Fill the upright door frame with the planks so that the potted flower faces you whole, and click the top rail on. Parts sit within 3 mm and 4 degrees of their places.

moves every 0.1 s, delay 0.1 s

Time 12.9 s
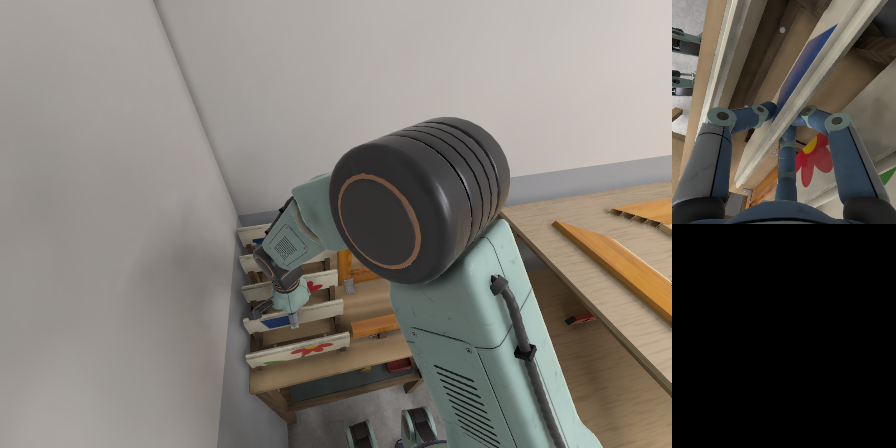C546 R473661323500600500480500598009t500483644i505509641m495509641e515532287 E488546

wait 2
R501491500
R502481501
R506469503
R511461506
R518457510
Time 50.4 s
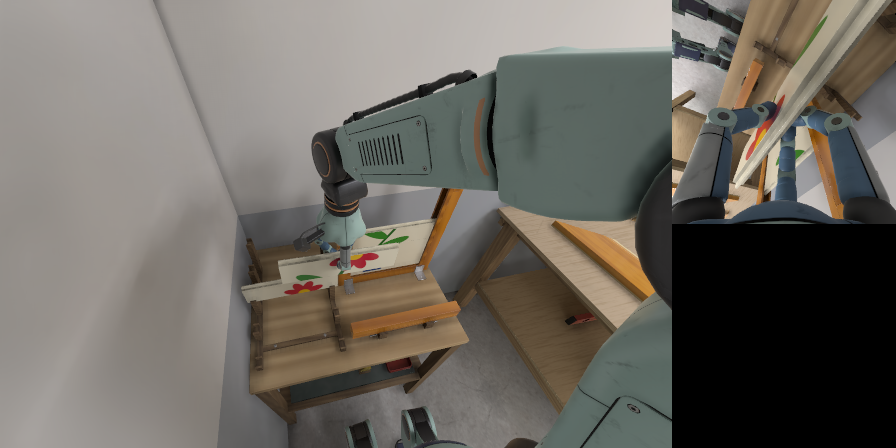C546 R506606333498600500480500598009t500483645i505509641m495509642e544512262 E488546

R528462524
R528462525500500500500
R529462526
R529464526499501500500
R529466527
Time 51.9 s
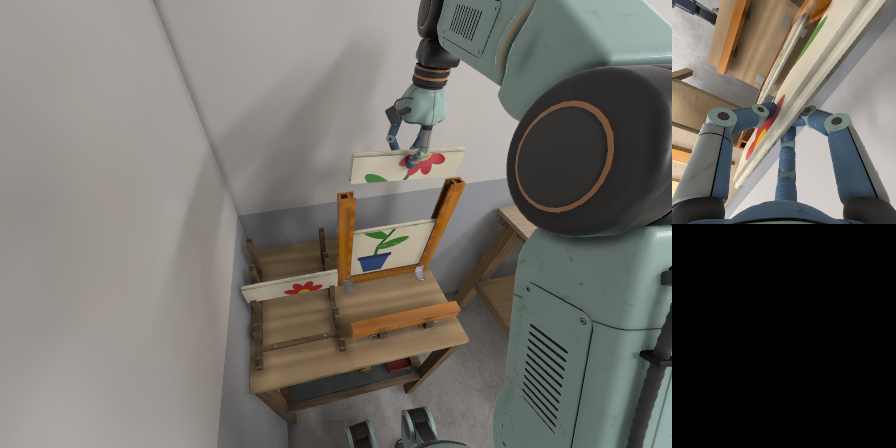C546 R540575371495600499481500598009t500483645i505509641m495509642e547523286 E488546

hold
R499503497
R499506494500499499500
R500507494
R500508497
R500508499
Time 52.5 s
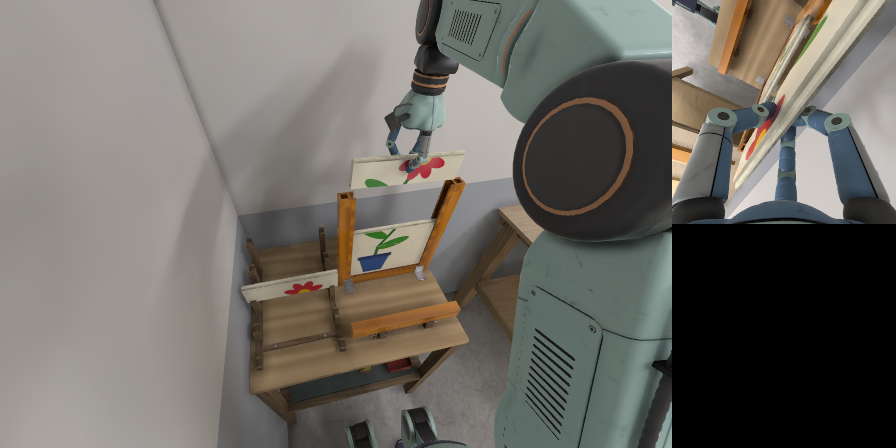C546 R540577369496600499480500598009t500483645i505509641m495509642e547521284 E488546

R501508500
R502507500
R503506501
R502507500500500499500
R499509500500500497500
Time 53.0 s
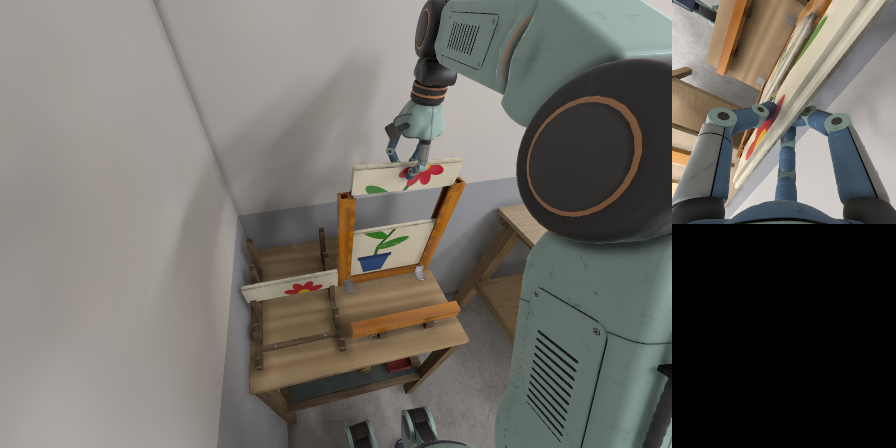C546 R541582369496600499480500598009t500483645i505509641m495509642e547521283 E488546

R498511500501500496500
R498513500501500497500
R499509500
hold
hold
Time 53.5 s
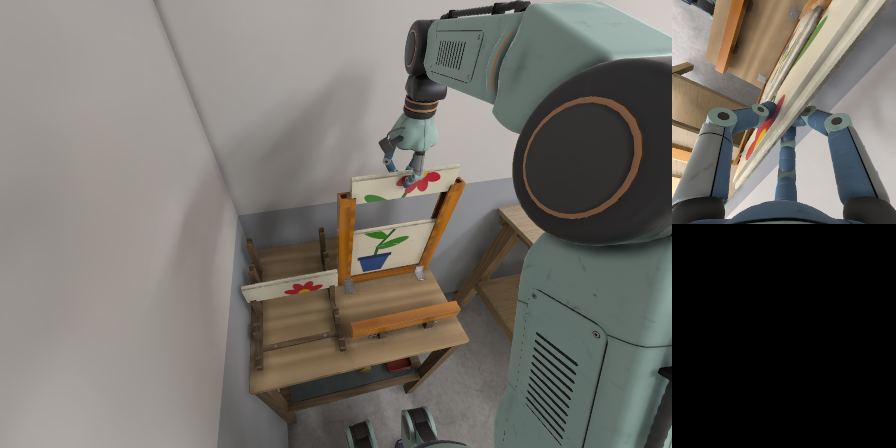C546 R540587369500600500480500598009t500483645i505509641m495509642e546521283 E488546

hold
R500507500
R499516499
R499526499
R500533500
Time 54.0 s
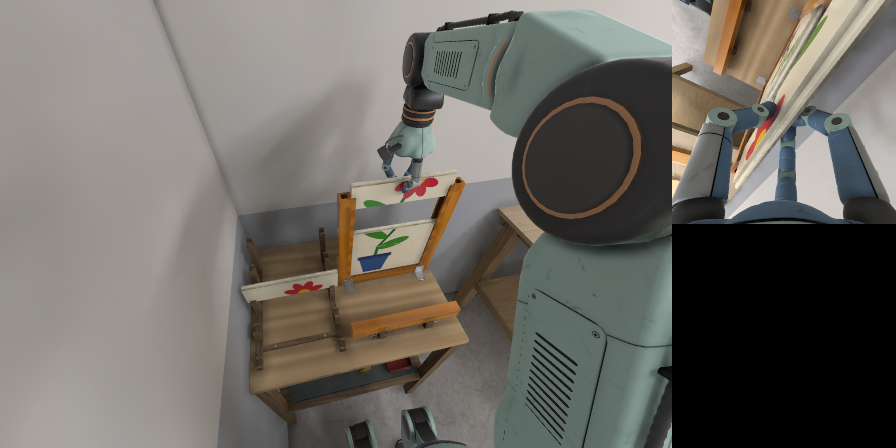C546 R540594369500600500480500598009t500483645i505509641m495509642e546521283 E488546

R500537500
R500537500
R500530500
R500525500
R500517500
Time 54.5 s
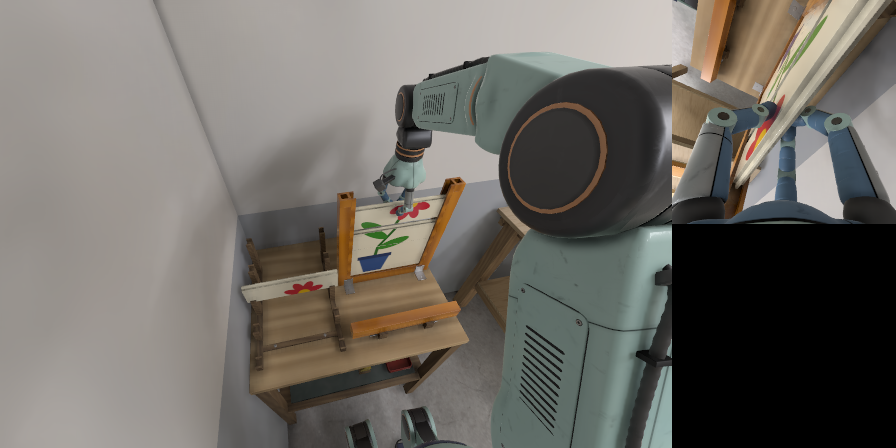C546 R540610369500600500480500598009t500483645i505509641m495509642e546523286 E488546

R500511500
R500505500
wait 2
Rt500528482i476482477m525481476
R500500500t500510496i491493494m510493494
Rt500499500i501500500m499500500
R500500500t500497500i502501500m498501500
